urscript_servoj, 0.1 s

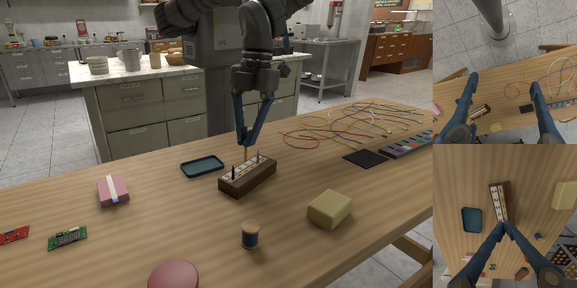R joints 115 -21 136 75 -113 -67 60, 641 -327 964, 5 -15 -99, 97 26 1, 0. L joints 117 17 -89 116 -96 105 -143, 340 -15 1124, 0 0 -100, 47 88 0, 124. Camera 1061 -654 1217, -77 45 -44, 52 86 -3
servoj([1.9999, -0.3676, 2.3822, 1.3153, -1.9769, -1.1638, 1.0469]) # right
rq_move(255) # right
servoj([2.0354, 0.2962, -1.5517, 2.0217, -1.6811, 1.8345, -2.4976]) # left
rq_move(0) # left

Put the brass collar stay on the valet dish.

servoj([2.0559, -0.2724, 2.4324, 1.3385, -1.9325, -1.2297, 0.9746]) # right
servoj([2.0355, 0.2954, -1.5518, 2.0212, -1.6814, 1.8345, -2.4974]) # left
